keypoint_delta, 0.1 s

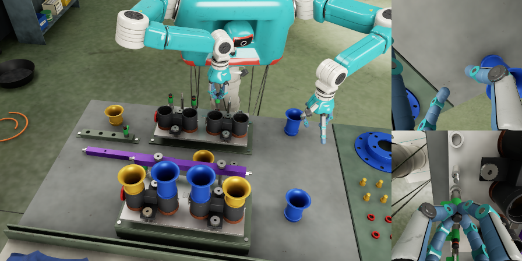R 86 780 1010, 0 100 -1, -79 -1 -61, 6, tips 0 -9 122, 9 0 123, 0 11 123, -11 0 123. L 416 805 880, 0 100 1, -100 0 -3, 34, tips 0 24 123, 96 0 109, 0 -23 123, -96 0 109. Base. Camera 916, 0 69 72, 100 0 0

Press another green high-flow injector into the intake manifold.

R502500500492501496502500504t499529474i459501452m499457448r542501449 L500500500496500500505500500t500500500i500500500m500500500r501500501 B500500500
